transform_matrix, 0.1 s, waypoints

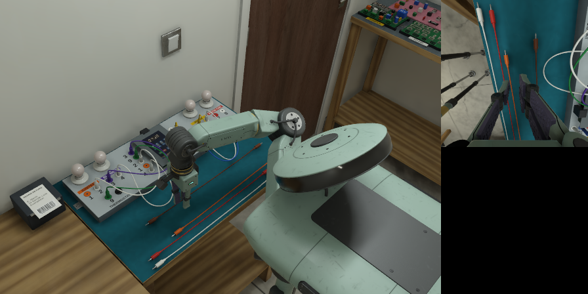R 530 71 972, 0 -2 -100, 99 -12 1, 18. Base. Camera -166 676 2112, 48 -52 -70, -70 -71 5
matrix: 0.123 0.992 0.004 0.530 0.992 -0.123 -0.019 0.071 -0.019 0.007 -1.000 0.972; gripper: 0.018
base: 0.000 0.000 0.000

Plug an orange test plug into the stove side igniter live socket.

matrix: 0.043 0.999 -0.002 0.518 0.999 -0.043 -0.006 0.085 -0.006 -0.002 -1.000 0.957
